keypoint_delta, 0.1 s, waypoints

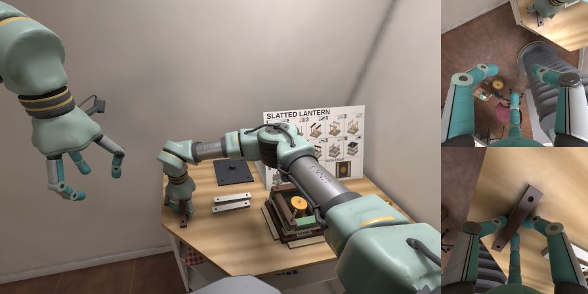R -127 586 408, 0 100 0, 98 0 18, 28, tips 0 -23 147, 18 11 146, -18 12 146. L -255 286 269, 0 100 0, 93 0 36, 63, tips 0 40 147, 35 -20 147, -35 -20 147. Base. Camera 602, 0 61 79, 100 0 0

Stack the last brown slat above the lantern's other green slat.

R507480499515500502482500496t500509497i494495498m505495498 L500500500504500502496500498t500501500i500500500m500500500 B500500500
